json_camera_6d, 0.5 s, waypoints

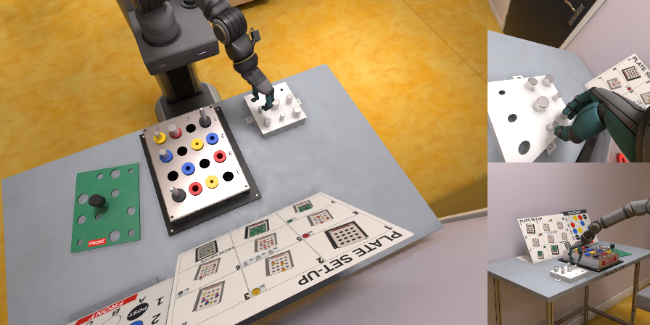R 52 -180 703, 1 37 93, 68 68 -28, 23, tips 13 21 104, 17 57 106, 3 58 105. Base. Camera 660, -1 -37 -93
{"arm": {"position": [0.052, -0.180, 0.703], "rotation": [0.732, -0.636, 0.243, 0.681, 0.677, -0.278], "gripper": 0.023, "thumb": [0.013, 0.021, 0.104], "index": [0.017, 0.057, 0.106], "middle": [0.003, 0.058, 0.105]}, "base": [0.000, 0.000, 0.000]}

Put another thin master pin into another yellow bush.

{"arm": {"position": [0.052, -0.165, 0.739], "rotation": [0.732, -0.636, 0.244, 0.681, 0.678, -0.278], "gripper": 0.015, "thumb": [0.013, 0.026, 0.104], "index": [0.017, 0.051, 0.106], "middle": [0.003, 0.054, 0.105]}, "base": [0.000, 0.000, 0.000]}
